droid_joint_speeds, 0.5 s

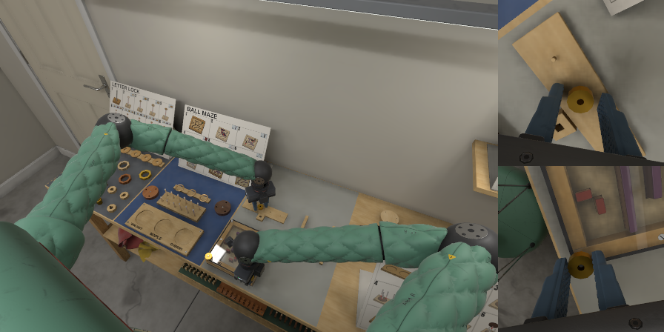R joints 89 28 -117 132 -111 71 -160, 464 -11 58, 0 0 -100, 100 -3 0, 24. L joints 87 33 -111 100 82 -67 114, 755 95 24, 0 0 -100, 72 -70 0, 36. Torso joints 776. Base. Camera 148 -209 989, 59 34 -73, 47 -88 -4

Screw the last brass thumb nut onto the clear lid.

[-0.01, 0.00, -0.01, -0.01, -0.01, -0.01, 0.00, 1.00, 0.00, 0.00, 0.00, 0.00, 0.00, 0.00, 0.00, 1.00, 0.000, 0.000, 0.000, 0.000]
